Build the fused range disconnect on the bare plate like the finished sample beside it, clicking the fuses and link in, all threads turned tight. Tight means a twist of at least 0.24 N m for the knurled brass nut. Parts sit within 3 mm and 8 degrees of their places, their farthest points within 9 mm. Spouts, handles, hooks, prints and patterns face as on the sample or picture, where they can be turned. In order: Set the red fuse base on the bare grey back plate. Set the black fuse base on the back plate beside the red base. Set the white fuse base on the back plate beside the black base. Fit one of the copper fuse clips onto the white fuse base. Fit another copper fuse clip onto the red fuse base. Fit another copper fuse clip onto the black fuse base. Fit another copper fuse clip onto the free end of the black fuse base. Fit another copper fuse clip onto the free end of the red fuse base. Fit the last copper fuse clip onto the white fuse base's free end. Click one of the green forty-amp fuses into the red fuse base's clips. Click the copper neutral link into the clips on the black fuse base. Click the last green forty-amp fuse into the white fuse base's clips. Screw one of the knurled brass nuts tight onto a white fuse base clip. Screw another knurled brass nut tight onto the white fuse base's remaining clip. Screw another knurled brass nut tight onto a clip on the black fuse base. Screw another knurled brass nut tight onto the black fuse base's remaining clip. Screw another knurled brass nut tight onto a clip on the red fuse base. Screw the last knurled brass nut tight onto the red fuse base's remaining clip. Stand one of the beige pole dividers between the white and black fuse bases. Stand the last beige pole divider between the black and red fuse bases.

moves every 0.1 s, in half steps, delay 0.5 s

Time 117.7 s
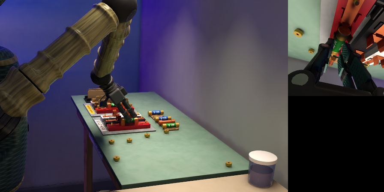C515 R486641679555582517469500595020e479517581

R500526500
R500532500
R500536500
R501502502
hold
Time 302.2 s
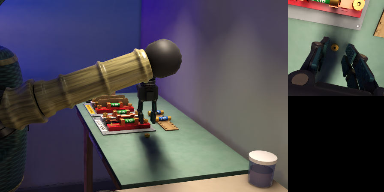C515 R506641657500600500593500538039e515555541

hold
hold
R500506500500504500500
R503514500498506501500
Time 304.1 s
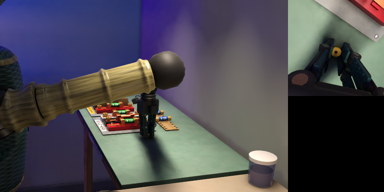C515 R506651656500600500584500554019e517561541

R462456516498416501500e497498515
R456468519498412501500e498504520
R453478521500412500500e498506523
R451488523500414500500e499510527
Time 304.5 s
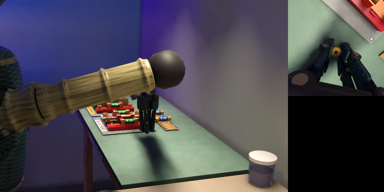C515 R505642656500600500567500574019e516559540

R450492521498414501500e499514530
R450496521498412501500e499514530
R450498521500412503500e499518530
R448500522501412502500e497516531
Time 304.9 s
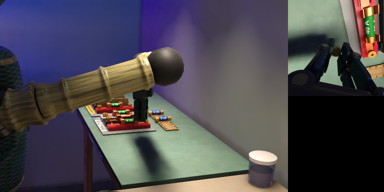C515 R495633661500600500501500600019e516559544

R447504524500412500500e497518534
R445506525500416500500e495520541
R445512522498420501500e495522538
R451522520500430503500e495524535
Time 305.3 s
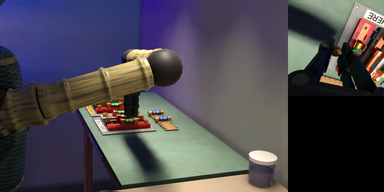C515 R485632665500600499440500580019e515562551

R462526516501442502500e497524528
R478528511500458500500e500522518
R490524503500474500500e501518510
R497514500500488500500
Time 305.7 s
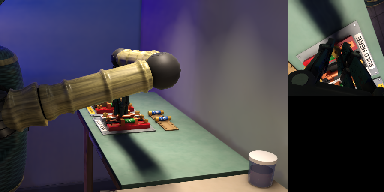C515 R474633670500600500406500535019e514566559

hold
hold
hold
R500502500
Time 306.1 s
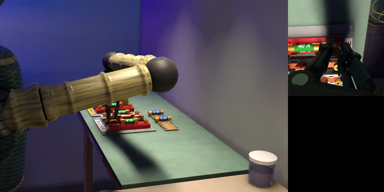C515 R467639673500600499400500494019e514570564

R499504498
R499508498
R500512500
R500514500
R500512500500506500490
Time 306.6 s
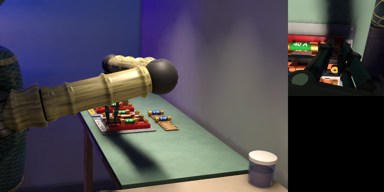C515 R467640673500600500400500493019e514571564

R500506500500542500500e500500500
R500502500502580499500e499492498
R498500501502596499500
R500500500502600499500e496480501
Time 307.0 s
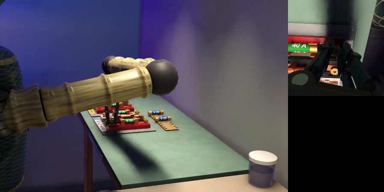C515 R467642673500600499400500493019e514572564

R500500500502602499500
R500500500502604499500e494478502
R500500500502606499500e494480502
R500500500502606499500e493476501
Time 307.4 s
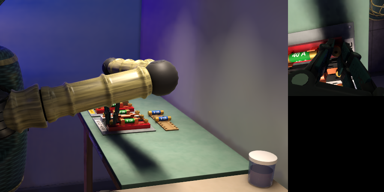C515 R467643672500600500405500533018e514569564

R500500500500604497500e491474505
R500500500499604498500
R500500500499604498500e490468503
R500500500500606497500e490470503
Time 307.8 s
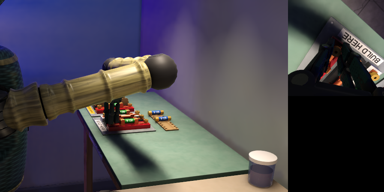C515 R467643672499600500465500594018e513565564

R500500500500606497500
R500500500499606498500e487466506
R500500500499606498500e488470505
R500498500500606497500e485466507
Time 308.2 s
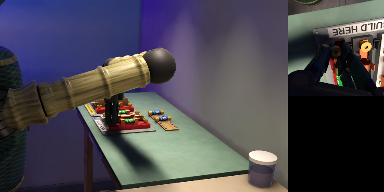C515 R467643672499600500532500595018e511559564

R500498500500604497500
R500498500499604498500e481460508
R500498500500606497500
R502498499500606497500e476458509
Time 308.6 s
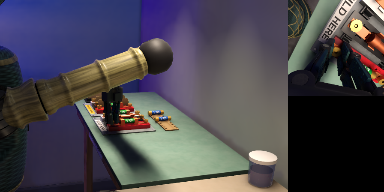C515 R467643672499600500590501543018e508553565

R503498500499604498500
R503498500500606497500e472456513
R503498500500610497500
R503498500499610498500e463448515
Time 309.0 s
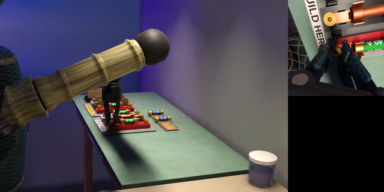C515 R467643672499600500590501457018e504544567

R503498500500610497500e462450516
R503498500500610497500
R503496500499608498500e453446521
R503496500499572498500
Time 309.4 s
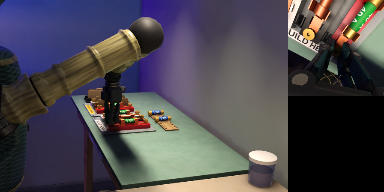C515 R467643672499600500541501409018e499535569

R503496500499528498500
R503496500499506498500
hold
R503496500499496498510
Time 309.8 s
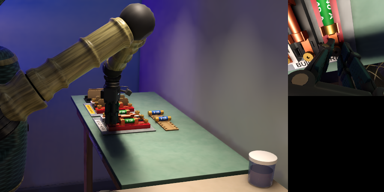C515 R467643672499600500451500413018e490524572

R503496500499460498507e518518493
R500496500499414498500e537540485
R497500500500392500500e543550483
R497500500498390501500e540550485
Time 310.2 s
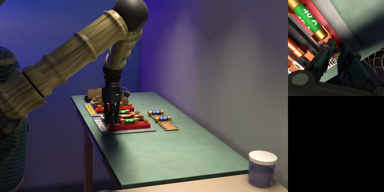C515 R467644673499600500440500420018e488522573

R498498501500390500500e535550486
R498500501500390500500e534550487
R500502500500392500500e529548488
R500500500500394500500e526544491
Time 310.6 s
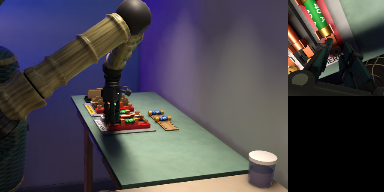C515 R467643673500600500478500403026e495529570

R500500500499396498500e522542495
R500500500500396500500
R500502500498396501500e517538496
R500500500498396501500e517540496
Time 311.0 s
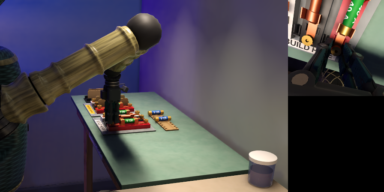C515 R467643673500600500565500424025e502540567

R498500501500396500500e516536494
R497500500500396500500e515534496
R500500500500396500500e513534497
R500502500500396500500e512532495
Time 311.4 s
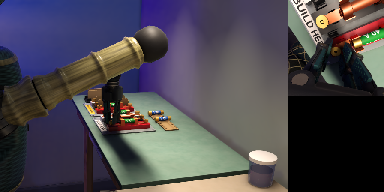C515 R467643672500600500600500492025e506548566

R500500500500396500500e510530497
R497500500498396501500e510532499
R498500501500396500500
R500502500500396500500e507524499
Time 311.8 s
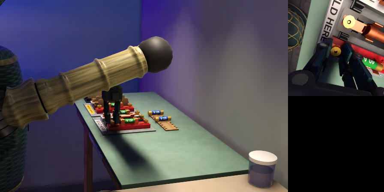C515 R467643672500600500582500557025e510556565

R500498500500396500500e507528499
R500500500500396500500e507528499
R500502500500396500500e506526501
R500500500498396501500e506522498
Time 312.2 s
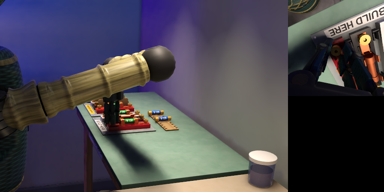C515 R467643672499600500517500598025e512562564

R499500498498396501500e504520499
R498500501500398500500e504520499
R498498501500430500500
R500500500
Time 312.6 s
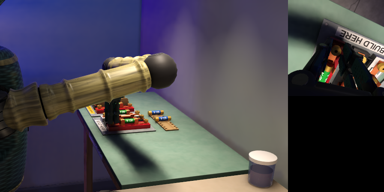C515 R467643672500600500435500576025e513568564

R500500500500496500500
hold
R500500500500502500474
R500500500500536500500e498494501
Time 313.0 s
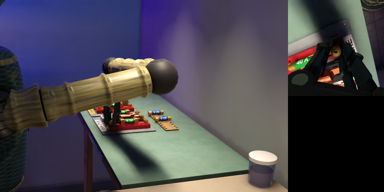C515 R467643672500600500402500517025e514572564

R500500500500576500500e499490498
R500500500502598499500e496482501
R500500500502604499500e494478502
R500500500500604500500e494478502
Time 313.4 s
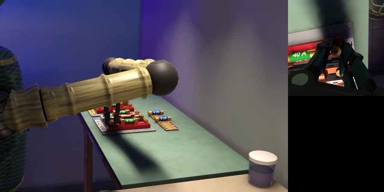C515 R467643672500600500401500516023e514572564

R500500500500604500500e494478502
R500500500500604497500e493474504
R500500500499604498500
R500500500500602500500e491472502
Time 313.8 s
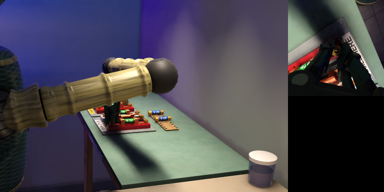C515 R467643672500600500425500566018e513568563

R500500500500602497500e493476501
R500500500500602497500
R500500500502604499500e490470503
R500500500499604498500e490472503
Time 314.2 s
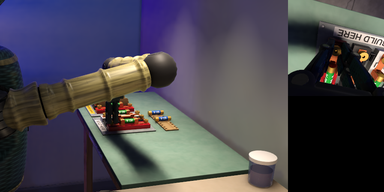C515 R467643672499600500504500600018e512562564

R500500500499604498500e487468506
R500500500500604497500e485464504
R500500500500604497500
R500500500500604497500e482462507
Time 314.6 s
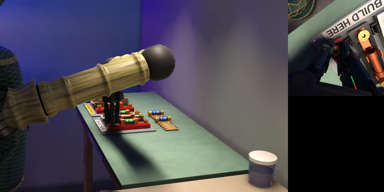C515 R467643672499600500566500575018e510557564

R500500500500602497500
R500500500500602497500e478460511
R500500500499606498500
R500500500499608498500e472454513
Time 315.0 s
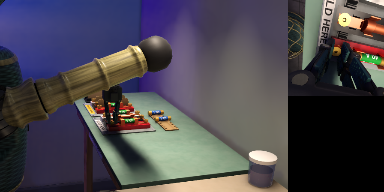C515 R467643672499600500600501497018e507549565

R500500500500610497500e470454514
R500500500500608497500e469454516
R500500500499608498500
R500500500499608498500e459448519
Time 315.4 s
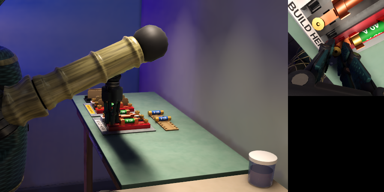C515 R467643672499600500569501427018e503541567

R500500500499610498500e457450520
R500500500499608498510e453448521
R500498500499544498508
R501496502499454498500e519520492
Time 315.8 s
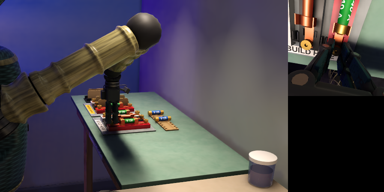C515 R467643672499600500504501400018e496531570

R502498499500404500500e543548483
R503500497500392500500e544552481
R498500501500390500500e538552486
R497500503497392500500e534550487
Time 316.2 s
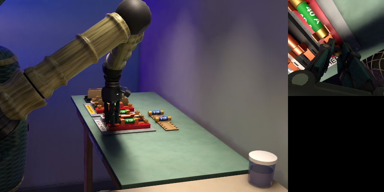C515 R467643673500600500436500424026e489523573

R500502500497392500500
R502500499500392500500e528546490
R500500500500392500500
R500502500498394501500e525544492
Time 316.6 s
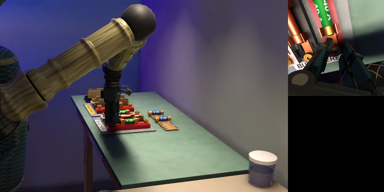C515 R467643672500600500507500400026e498533569

R498500501498396501500e522544492
R498500501500398500500e519540492
R499500498500396500500
R500500500500396500500e515532496
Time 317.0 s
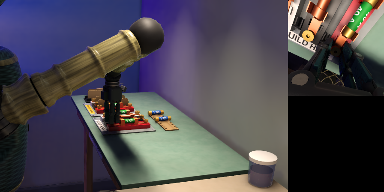C515 R467643672500600500578500437026e503543567

R498502501500398500500e516538494
R500502500498398501500e513534497
R500500500498396501500e510530497
R500498500500398500500e510530497
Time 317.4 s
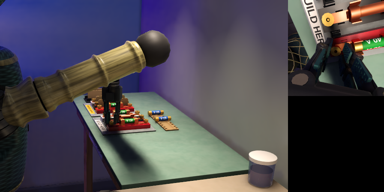C515 R467643672500600500599500510026e508551565

R498500501500396500500
R500500500500396500500e507526499
R497502500500396500500e509530498
R497500500500396500500e509530498
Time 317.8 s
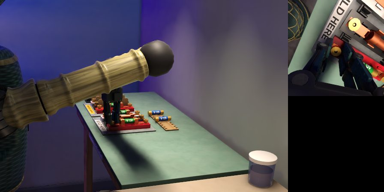C515 R468643672500600500564500577026e511558564

R500500500500398500500
R500500500498398501500e506522498
R500500500498396501500e506524498
R500502500500396500500e506524498
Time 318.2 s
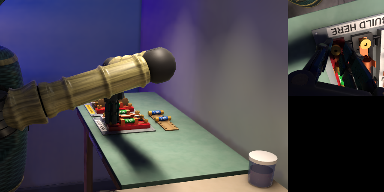C515 R467643672500600500491500600026e512564564

R500500500500398500500e504520499
R500498500500424500500
R498500501500466500500
R498500501500492500500
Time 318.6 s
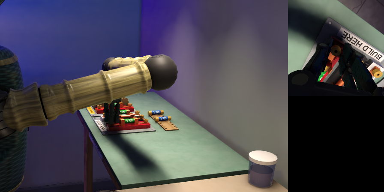C515 R467643672500600500430500571026e514569564

hold
R500500500500500500474
R500500500500528500500e500500500
R500500500500570500500e499490498
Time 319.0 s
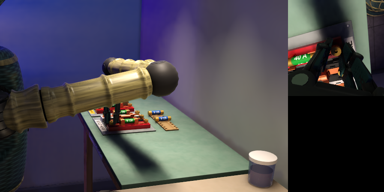C515 R467643672500600500401500516026e514572563

R500500500500596500500e497484500
R500500500500602500500e496480501
R500500500502604499500e494478502
R500500500502604499500e494478502
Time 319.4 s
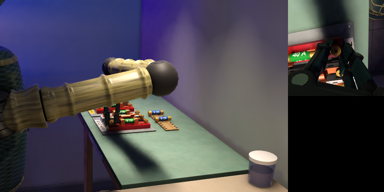C515 R467643672500600500402500518020e514572563

R500500500500604500500e493476504
R500500500502604499500e493474501
R500500500502604499500e493478504
R500500500502604499500
